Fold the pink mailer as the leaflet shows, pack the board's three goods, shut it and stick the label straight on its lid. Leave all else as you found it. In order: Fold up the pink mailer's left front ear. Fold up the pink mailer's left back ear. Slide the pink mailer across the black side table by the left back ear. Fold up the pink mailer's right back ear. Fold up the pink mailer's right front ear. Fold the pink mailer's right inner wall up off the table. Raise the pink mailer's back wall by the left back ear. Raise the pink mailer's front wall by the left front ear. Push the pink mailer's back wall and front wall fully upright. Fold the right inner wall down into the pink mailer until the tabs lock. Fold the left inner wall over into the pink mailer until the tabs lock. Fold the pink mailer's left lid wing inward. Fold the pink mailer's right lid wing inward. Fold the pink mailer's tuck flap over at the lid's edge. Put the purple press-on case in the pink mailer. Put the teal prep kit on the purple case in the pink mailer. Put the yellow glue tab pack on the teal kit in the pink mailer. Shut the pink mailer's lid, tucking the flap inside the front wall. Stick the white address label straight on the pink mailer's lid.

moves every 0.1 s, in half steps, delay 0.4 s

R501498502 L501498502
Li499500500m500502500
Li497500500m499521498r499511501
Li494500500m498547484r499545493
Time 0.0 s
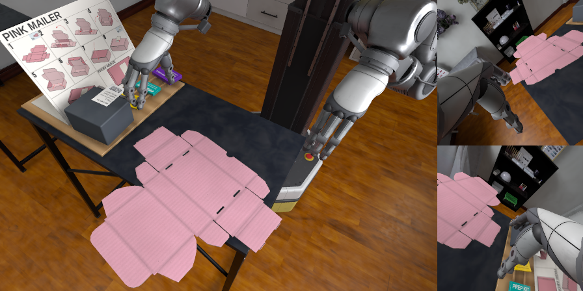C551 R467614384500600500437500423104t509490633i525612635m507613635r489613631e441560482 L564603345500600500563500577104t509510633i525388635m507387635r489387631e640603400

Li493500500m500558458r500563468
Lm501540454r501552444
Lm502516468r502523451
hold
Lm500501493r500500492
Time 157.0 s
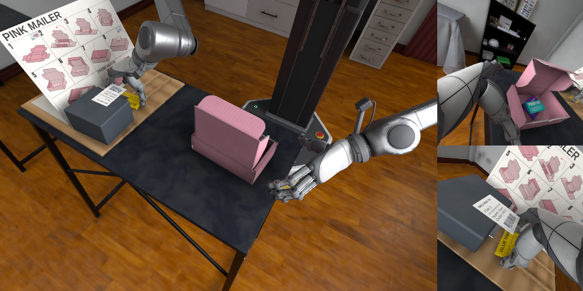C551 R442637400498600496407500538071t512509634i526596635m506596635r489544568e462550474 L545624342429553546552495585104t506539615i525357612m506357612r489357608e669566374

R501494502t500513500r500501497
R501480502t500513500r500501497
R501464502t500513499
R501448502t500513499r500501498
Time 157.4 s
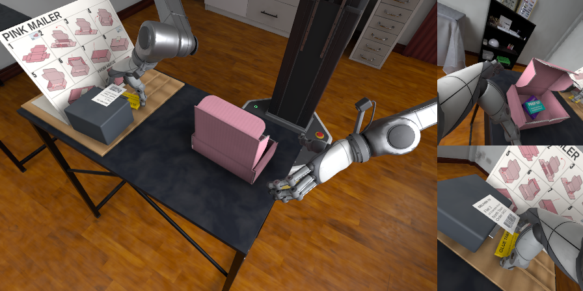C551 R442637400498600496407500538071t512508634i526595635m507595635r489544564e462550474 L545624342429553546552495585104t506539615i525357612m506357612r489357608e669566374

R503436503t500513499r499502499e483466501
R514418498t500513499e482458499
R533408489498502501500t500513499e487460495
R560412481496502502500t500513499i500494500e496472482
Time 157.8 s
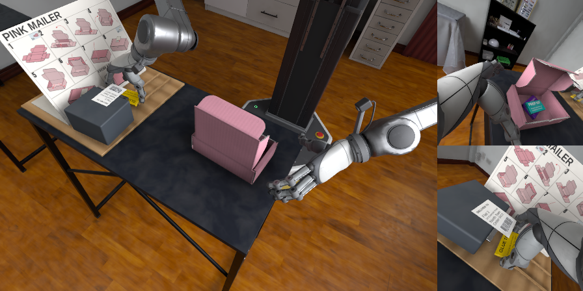C551 R442630400498600496407500538071t512508634i526595635m507595635r489545561e460547475 L545624342429553547552495585104t506539615i525357612m506357612r489357608e669566374

R585430474495504502500t500513500e509488467
R608464468494504505500t499513500e528514450
R622498464494506505500t499513500e543534436
R630518462493506503500t499513499e556548430
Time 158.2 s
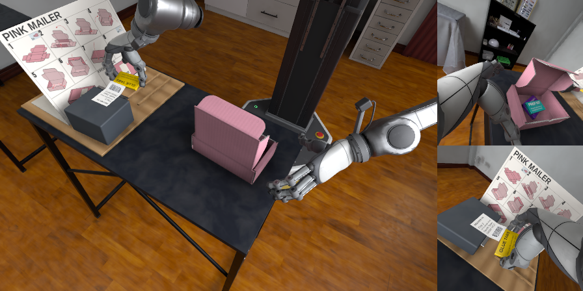C551 R448613398497600494408500538071t512508634i526595635m507595635r488547560e457539475 L545624342429553547552495585104t506539615i525357612m506357612r489357608e669566374

R631522460491506504500t499513499e564548429
R629522461491506504500t499513499e571548430
R626524462491504504500t499513499e577546432
R615530458493504503500t499513499e582540434
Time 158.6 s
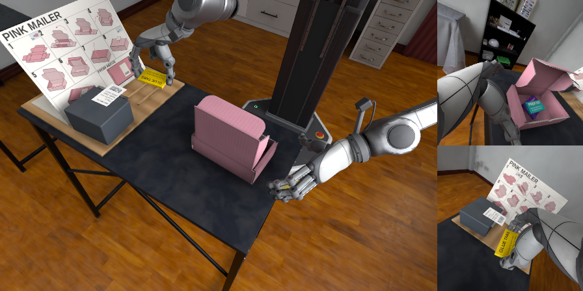C551 R472611391494599489409499542071t512508634i526595635m507595635r488547560e464544465 L545624342429553547552495585104t506539615i525357612m506357612r489357608e669566374

R603532451t499513499e588534433
R597526434t499513500e594518426
R591518421498500501500t499513500e601504423
R575524415t499513500e605498428
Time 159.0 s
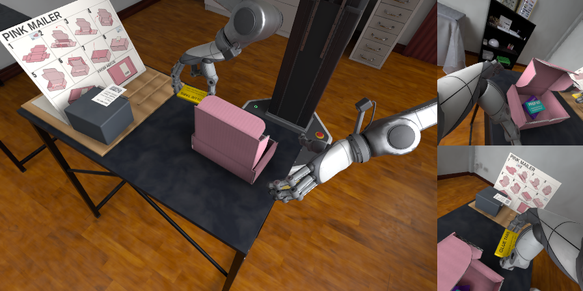C551 R497616382490598483411498545071t512508634i526595635m507595635r488547560e479553451 L545624342429553546552495585104t506539615i525357612m506357612r489357608e669565374

R554538425t499513499e601500443
R528552450t499513499e578508469
R508554479t499513499e550514488
R497544497t499513499
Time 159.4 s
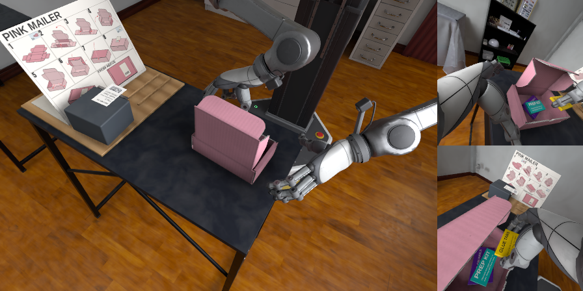C551 R515622366489598483411498546071t512508634i526595635m507595635r488547560e499556436 L545624342429553547552495585104t506539615i525357612m506357612r489357608e669566374

R495528502t499513499
R497512503t499513499
Rt499513499
Rt499513500
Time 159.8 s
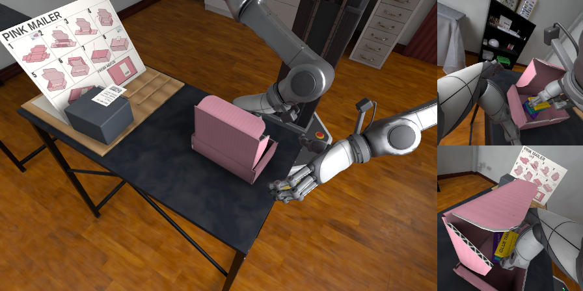C551 R519632359489598483411498546071t512508634i526595635m507595635r488547560e511558432 L545624342429553547552495585104t506539615i525357612m506357612r489357608e669566374

Rt499513500
Rt499513500
Rt499513499
R497498503t499513499
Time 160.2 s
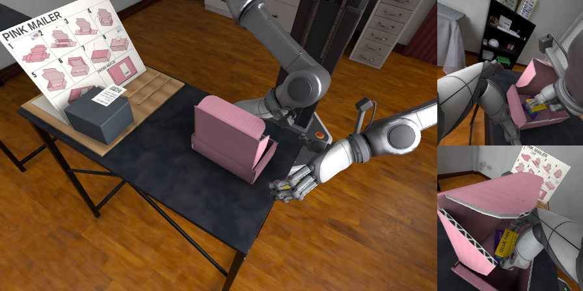C551 R519634359489598483411498546071t512508634i526595635m507595635r488547560e512559432 L545624342429553546552495585104t506539615i525357612m506357612r489357608e669566374

Rt499513499
Rt499513499
Rt499513499
Rt499513499
Rt499513500
